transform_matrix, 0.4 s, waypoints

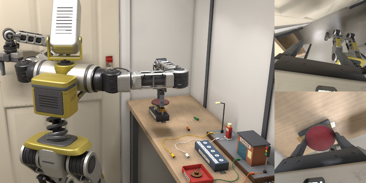R 422 -345 93, 0 -1 -100, -92 -39 0, 93. L 169 384 245, 0 0 -100, 0 -100 0, 110. Base. Camera -1456 -842 846, 89 30 -34, 32 -95 1
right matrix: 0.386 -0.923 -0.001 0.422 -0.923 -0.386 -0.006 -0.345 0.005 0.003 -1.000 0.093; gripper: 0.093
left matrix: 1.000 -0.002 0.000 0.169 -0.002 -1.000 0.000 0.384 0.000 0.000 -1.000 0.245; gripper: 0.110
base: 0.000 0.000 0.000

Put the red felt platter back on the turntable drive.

right matrix: 0.378 -0.926 -0.003 0.422 -0.926 -0.378 0.001 -0.345 -0.003 0.003 -1.000 0.091; gripper: 0.110
left matrix: 1.000 -0.002 0.000 0.169 -0.002 -1.000 0.000 0.385 0.000 0.000 -1.000 0.244
